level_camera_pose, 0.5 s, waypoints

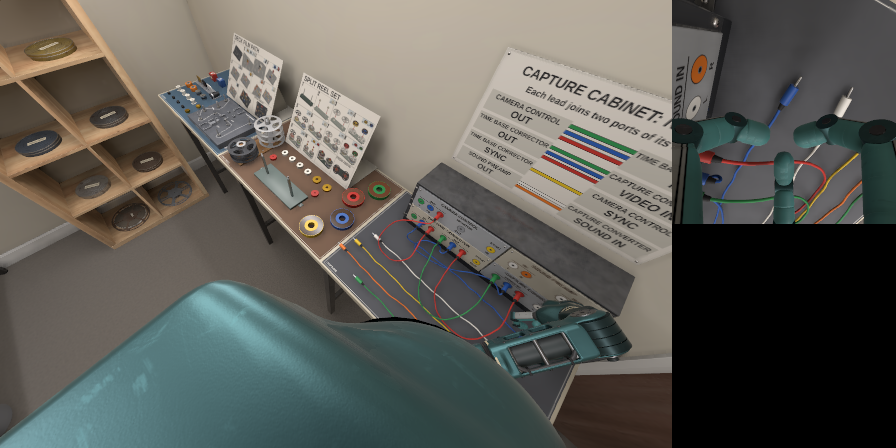R 511 688 112, 0 100 0, -81 0 -58, 23, tips 0 -23 136, 16 9 135, -16 9 135. Base. Camera 1614, 0 84 55, 100 0 0
R628672278500600500419500442023t500500500i500500500m500500500 B500500500

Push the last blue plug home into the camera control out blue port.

R628686277500600500424500435032t500499501i505503501m495503501
